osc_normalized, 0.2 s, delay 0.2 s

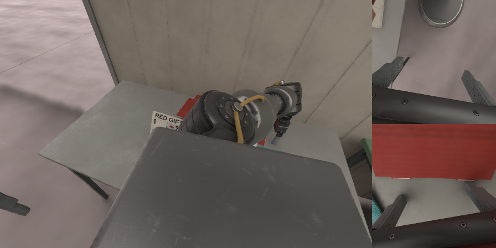R -256 -749 812, -1 0 -100, 7 -100 0, 110. L 316 -14 1275, 0 0 -100, 0 100 0, 110. Base. Head -75 48. Camera 70 -76 1521, 17 -65 -74, -97 -26 0

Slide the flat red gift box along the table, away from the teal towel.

[0.000, 0.000, 0.000, 0.000, 0.000, 0.000, -1.00, 0.000, 0.000, 0.000, 0.000, 0.000, 0.000, -1.00, 0.051, 0.000, 0.000, 0.000, 0.000]
